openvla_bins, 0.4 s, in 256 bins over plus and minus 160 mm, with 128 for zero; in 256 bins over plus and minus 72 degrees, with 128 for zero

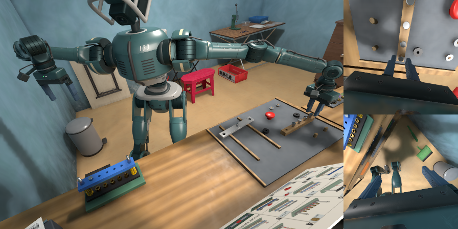R -450 -71 708, 13 79 60, -97 -2 24, 110. L 669 -14 804, 13 79 60, -35 -53 77, 27. Base. Camera 623, -13 -79 -60

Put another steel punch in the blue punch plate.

128 128 128 128 128 128 255 129 134 132 128 128 128 62 128 128 128
